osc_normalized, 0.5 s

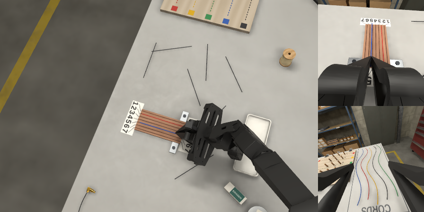R 197 -733 171, 91 -6 -41, -14 -98 -16, 66. L 438 108 28, 68 -7 -73, -10 -99 0, 1. Camera 370 389 941, 14 -35 -93, -97 -24 -6

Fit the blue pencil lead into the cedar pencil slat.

[0.000, 0.000, 0.000, 0.000, 0.000, 0.000, -1.00, 0.033, 0.010, -0.010, -0.013, -0.011, 0.000, 1.00]
